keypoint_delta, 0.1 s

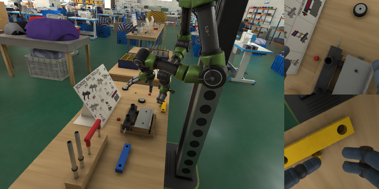R 188 637 1031, -9 98 -15, -49 -18 -85, 29, tips 0 -23 129, 12 23 130, -12 22 131. L 17 451 894, -30 88 38, 95 28 12, 126, tips 0 75 146, 12 -74 147, -12 -74 147. Base. Camera 685, 3 49 87, 100 -7 0

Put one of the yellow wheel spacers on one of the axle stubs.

R500504500502500504497499496t500499499i500500500m500500500 L500500500t500500500i500500500m500500500
